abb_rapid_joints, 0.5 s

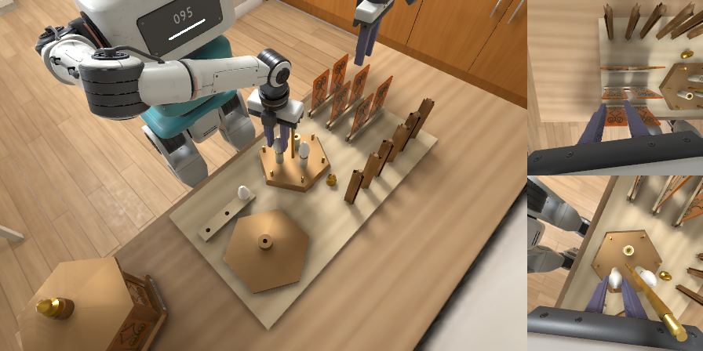R joints 107 0 -113 95 -73 66 -24, 380 53 123, 0 0 -100, 93 37 0, 31. L joints 109 82 -100 114 96 -97 -138, 373 405 211, 0 0 -100, 18 -98 0, 40. Torso joints 368. Base. Camera 763 -265 781, -43 29 -85, 66 75 -8
T_ROB_R: MoveAbsJ [107.2,0.0,-113.3,94.5,-73.0,66.4,-24.1], vmax, fine, tool0;
T_ROB_R: g_MoveTo 30.6;
T_ROB_L: MoveAbsJ [109.1,81.8,-99.8,113.5,96.3,-97.5,-137.8], vmax, fine, tool0;
T_ROB_L: g_MoveTo 40.2;
Set_torso [367.6];
Set_base [0.0,0.0,0.0];

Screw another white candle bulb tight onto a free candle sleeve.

T_ROB_R: MoveAbsJ [112.5,-2.5,-118.5,95.5,-67.2,60.6,30.8], vmax, fine, tool0;
T_ROB_R: g_MoveTo 25.6;
T_ROB_L: MoveAbsJ [109.2,81.7,-99.7,113.4,96.4,-97.6,-137.8], vmax, fine, tool0;
Set_torso [366.4];
Set_base [-0.1,0.1,0.0];
